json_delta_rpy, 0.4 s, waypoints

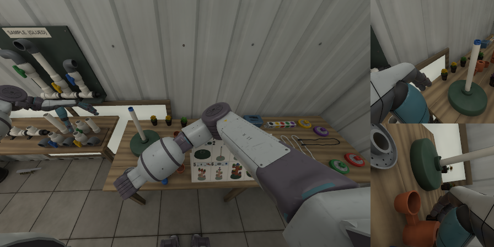R 427 121 74, 16 -65 -75, 97 24 -1, 76, tips 21 10 153, 30 107 155, 6 106 155. L 614 539 282, -21 -37 -90, -87 50 0, 119, tips 22 14 152, 30 -130 154, 6 -130 154. Base. Camera 133 -3 785, 66 -2 -75, -4 -100 0

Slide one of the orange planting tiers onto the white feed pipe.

{"right": {"position": {"x": 2.7, "y": -10.9, "z": -13.0}, "rotation": {"roll": 0.1, "pitch": -0.3, "yaw": 0.2}, "grip": 0.39, "thumb": {"thumb_x": 0.0, "thumb_y": 15.5, "thumb_z": 0.0}, "index": {"index_x": 0.0, "index_y": -17.2, "index_z": 0.0}, "middle": {"middle_x": 0.0, "middle_y": -16.1, "middle_z": 0.1}}, "left": {"position": {"x": -0.3, "y": 0.2, "z": -0.3}}, "base": {"forward": -0.1, "left": -0.1, "turn_left": 0.0}}
